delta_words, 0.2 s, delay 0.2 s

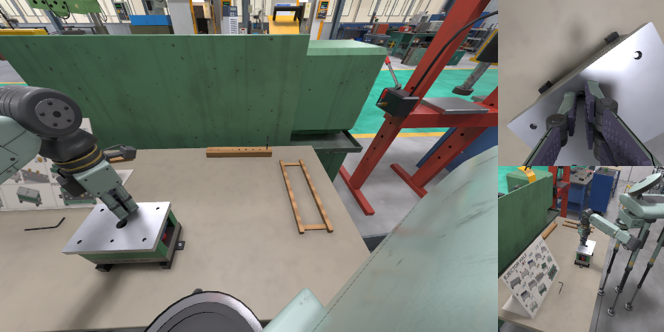R -308 350 234, 0 100 0, 82 0 -57, 8. Base. Camera 504, 0 67 74, 100 0 0

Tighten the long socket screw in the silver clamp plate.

R left 2 down 1 away 2 cw 20 close 8 B500500500
